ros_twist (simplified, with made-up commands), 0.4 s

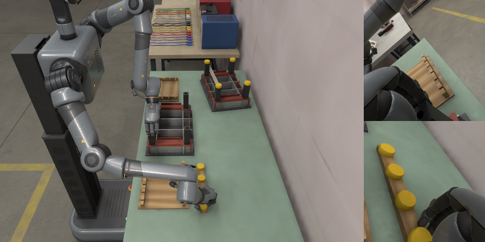R 584 -412 30, 1 1 -100, 77 64 1, 33, tips 17 20 124, 26 71 125, 6 70 125, -13 40 67. L 349 -73 144, 1 -1 -100, -1 100 -1, 23, tips 18 -26 123, 25 -65 125, 6 -66 124, -14 -59 121. Base. Camera 489 -1073 1044, 1 76 -64, 100 -2 -1

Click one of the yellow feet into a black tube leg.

right_twist: {linear: {x: 0.000, y: 0.000, z: 0.000}, angular: {x: 0.00, y: 0.00, z: 0.00}}
right_gripper: {position: 0.014}
right_thumb: {thumb_x: 0.010, thumb_y: 0.096, thumb_z: -0.042}
right_index: {index_x: -0.006, index_y: -0.047, index_z: -0.017}
right_middle: {middle_x: 0.000, middle_y: -0.043, middle_z: -0.022}
right_ring: {ring_x: 0.000, ring_y: -0.002, ring_z: -0.009}
left_twist: {linear: {x: 0.000, y: 0.000, z: 0.000}, angular: {x: 0.00, y: 0.00, z: 0.00}}
left_gripper: {position: 0.009}
left_thumb: {thumb_x: 0.000, thumb_y: 0.000, thumb_z: 0.000}
left_index: {index_x: 0.000, index_y: 0.000, index_z: 0.000}
left_middle: {middle_x: 0.000, middle_y: 0.000, middle_z: 0.000}
left_ring: {ring_x: 0.000, ring_y: 0.000, ring_z: 0.000}
cmd_vel: {linear: {x: 0.000, y: 0.000}, angular: {z: 0.000}}
